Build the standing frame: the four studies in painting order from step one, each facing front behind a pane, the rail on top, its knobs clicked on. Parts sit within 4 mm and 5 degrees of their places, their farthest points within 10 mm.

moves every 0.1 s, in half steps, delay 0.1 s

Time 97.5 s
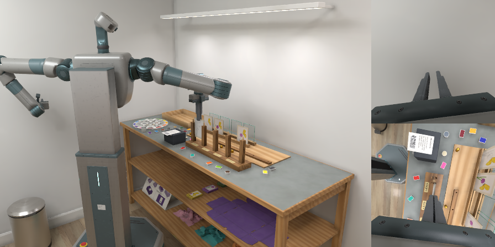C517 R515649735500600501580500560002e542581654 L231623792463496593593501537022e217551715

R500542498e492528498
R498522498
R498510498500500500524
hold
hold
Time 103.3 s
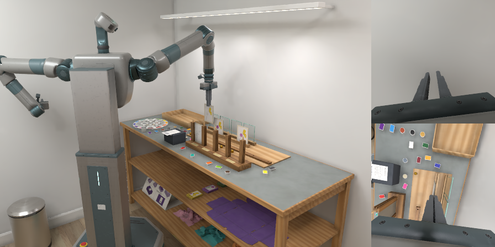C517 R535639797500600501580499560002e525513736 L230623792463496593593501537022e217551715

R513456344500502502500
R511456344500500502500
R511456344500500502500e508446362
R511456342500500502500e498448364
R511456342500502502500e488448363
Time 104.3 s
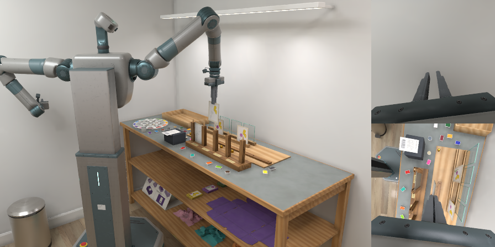C517 R540622739498600504580499559002e526491681 L231623792463496593593501537022e217551715

R482468355500502502500e441462385
R465484382500502502500e448466420
R458500416
R464516452
R477526477
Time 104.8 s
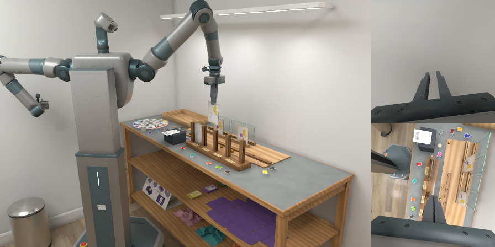C517 R536617713497600505581500559002e516485660 L230623792463496593593501537022e217551715

R490524490
hold
hold
hold
R500498498
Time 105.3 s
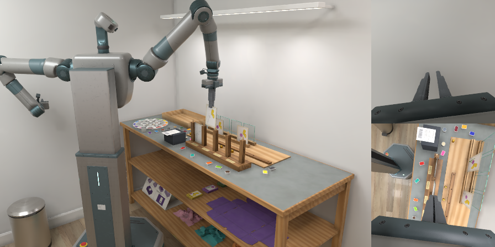C517 R533621710496600504581500559002e517484662 L231623792463496593593501537022e217551715

hold
hold
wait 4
R502500498
hold
hold
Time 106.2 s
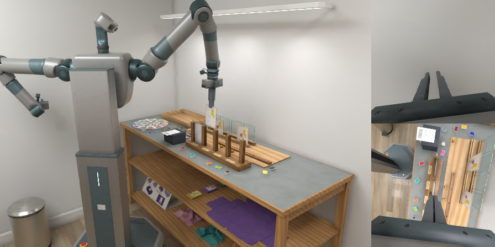C517 R533621711496600505581500559002e517484662 L231623792463496593593501537022e217551715

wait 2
R498500500
R496502502500498500500
R496504504
R496506502
R498506500
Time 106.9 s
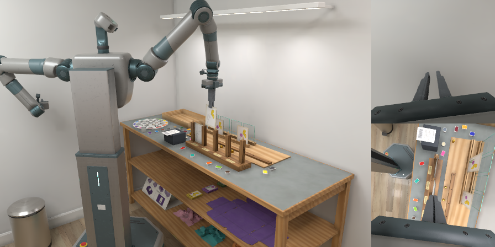C517 R533621711496600504581500559002e517484662 L231623792463496593593501537022e217551715

R500508498
R502508494
R504508492
R504508490
R504508494
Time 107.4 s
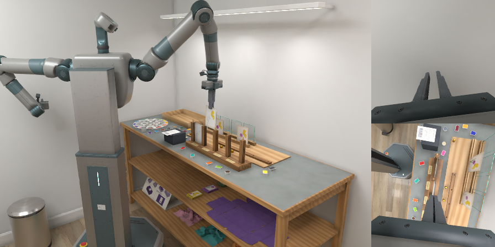C517 R533623711496600504580500559002e518485663 L231623792463496593593501537022e217551715

R502508496500500498500
R500508500498500498500
R496508504496500496500
R496506504
hold
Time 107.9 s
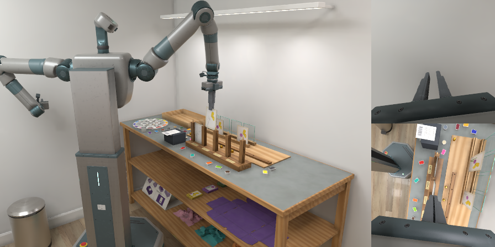C517 R533624711497600503580500559002e519485666 L231623792463496593593501537022e217551715

hold
hold
hold
R500508500498500498500
R498518504496500498500
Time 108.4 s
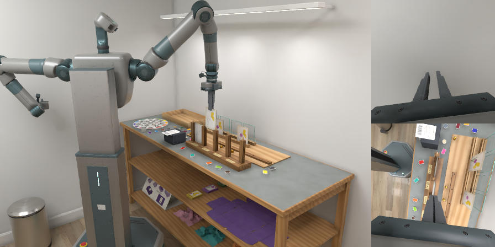C517 R533625711498600503580500559002e519485668 L231623792463496593593501537022e217551715

R496530506
R496540506496500498500
R498556502
R500570500
R500580498
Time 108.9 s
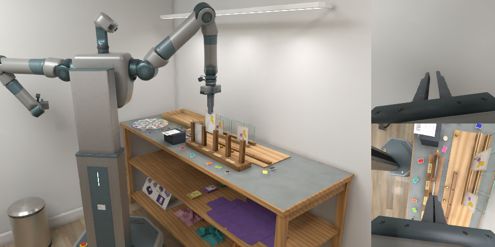C517 R532632712500600500580500559002e522486679 L231623792463496593593501537022e217551715

R500584498e537552604
R498586498e545564568
R498584498e558580505
R498574498e558582465
R500560498e548574452
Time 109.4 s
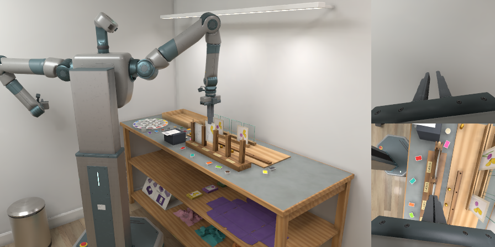C517 R532649712499600500581501559002e530497694 L230623792463496593593501537022e217551715

R500544498e534556465
R500532498e523540477
R500518500e513524489
R500508500500500500524e506512494
hold
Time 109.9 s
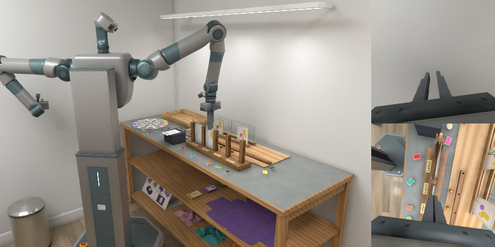C517 R532657712499600500581500559002e537508687 L231623792463496593593501537022e217551715

hold
hold
hold
hold
R500496498
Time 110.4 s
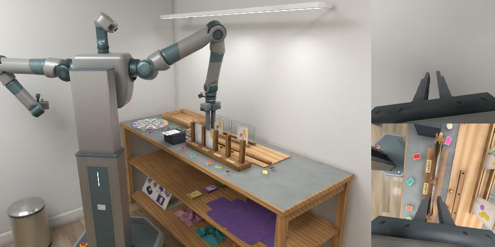C517 R532657712499600500581500559026e537509687 L231623792463496593593501537022e217551715

R502476498
R504456500500502500500
R514448505500510500500
R524456511500520500500e468450541
R531472513500534500500e483474523
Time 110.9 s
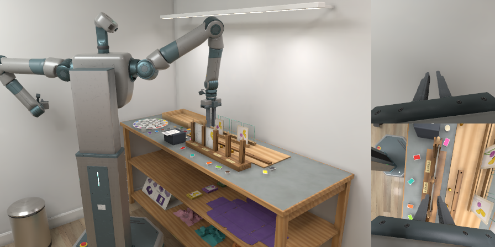C517 R533651713499600500582501557026e534503690 L231623792463496593593501537022e217551715

R535488514500544500500e496494504
R535496514500550500500e504506490
R537502514500552500500
R535502514500554500500
R535504516500554500500
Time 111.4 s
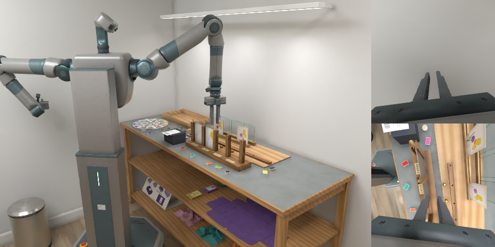C517 R540649716499600500595501530026e532500692 L231623792463496593593501537022e217551715

R533502516500554500500
R533502516500554498500
R534502512500554498500
R532504511500554498500
R532504511502554500500
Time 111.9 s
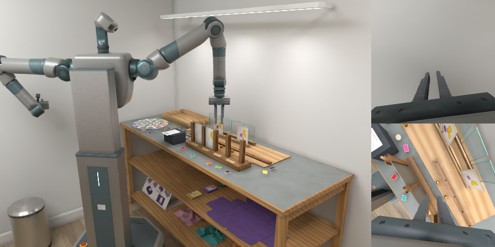C517 R547650719499600500600501494026e534503691 L231623792463496593593501537022e217551715

R531502513502554500500
R532502511502554500500
R530502511500554500500
R528502511500554500500
R528502511500554498500
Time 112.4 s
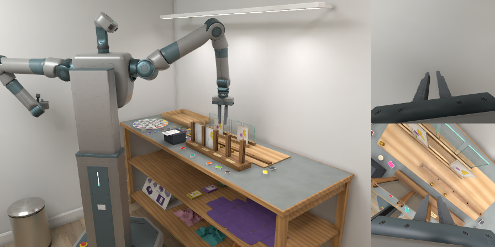C517 R553651722499600501591501458026e535505692 L231623792463496593593501537022e217551715

R528502511500554498500
R530502511500554498500
R530502511500554500500
R530502511500554500500
R528502511500554500500
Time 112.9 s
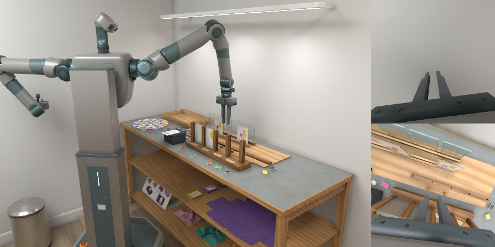C517 R558651724500600500570500428026e536507696 L231623792463496593593501537022e217551715

R528502509500554500500
R528502509500554500500
R528502509500552500500
R528502511500552498500
R526502511500550498500
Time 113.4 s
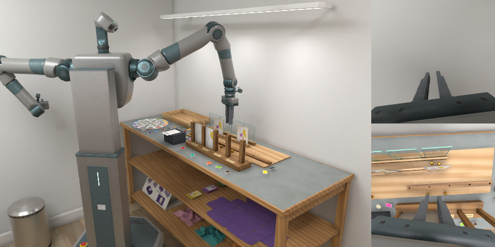C517 R564652727499600500539500408026e537509699 L231623792463496593593501537022e217551715

R520500509500538498500
hold
R504498500
hold
hold
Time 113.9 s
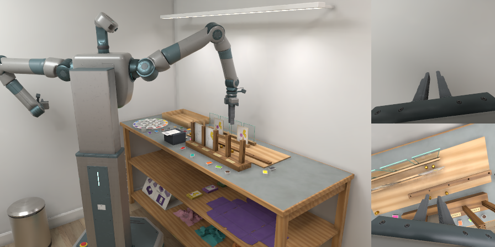C517 R567652728500600500520500402026e537510702 L231623792463496593593501537022e217551715

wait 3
R508500502500516500500
R518500507500532500500
R526502509500546500500
R528502511500552500500
R530502511502554500500
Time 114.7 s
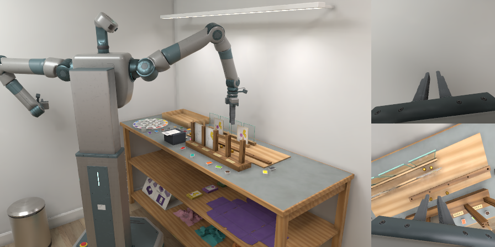C517 R569653729500600500507500400026e537511703 L231623792463496593593501537022e217551715

R530502511502554500500
R531502513502554500500
R531502513500554500500
R533502514500554500500
R533502514500554500500
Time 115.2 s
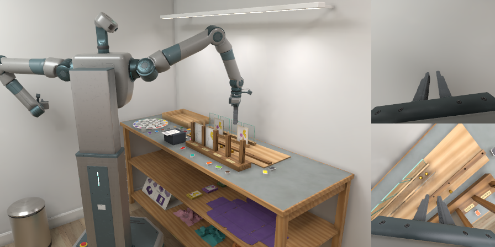C517 R575653732500600500471500404026e537514707 L231623792463496593593501537022e217551715

R535502516500554498500
R537502516500554498500
R539504516500554500500
R541504516500552500500
R539504516500546500500
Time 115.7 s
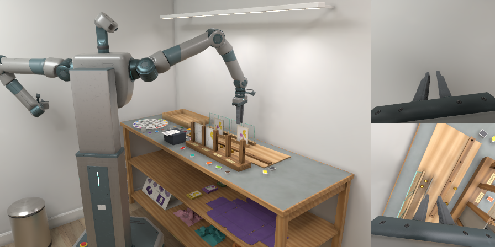C517 R582654735500600500438500421026e538518713 L231623792463496593593501537022e217551715

R533502514500540498500
R522500509
hold
R504498500500506500500
hold
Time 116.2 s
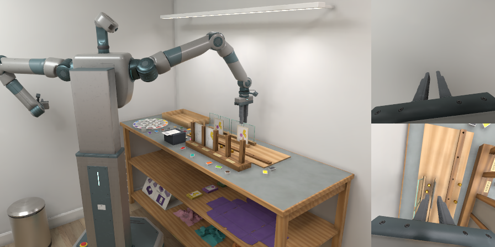C517 R588655738500600500421500439026e538522717 L231623792463496593593501537022e217551715

hold
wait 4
R498496498
hold
hold
R498498498
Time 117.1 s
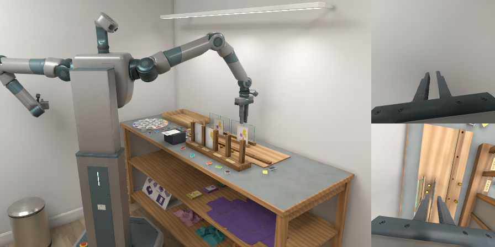C517 R588655738500600500420500440026e538522717 L231623792463496593593501537022e217551715

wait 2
R498510496
R496522496
R494534496
R494538498
R496536498
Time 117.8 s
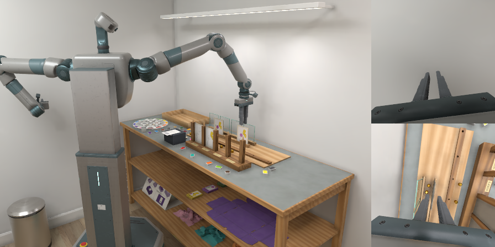C517 R588658737500600499420500440026e539524717 L231623792463496593593501537022e217551715

R498530498
hold
hold
hold
hold
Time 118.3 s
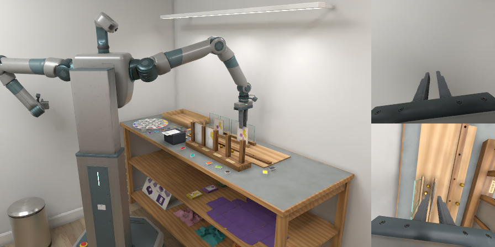C517 R587663737500600499420500440026e540528718 L231623792463496593593501537022e217551715

R498500498502500500474
hold
hold
R500498498
R500492498
R500480498
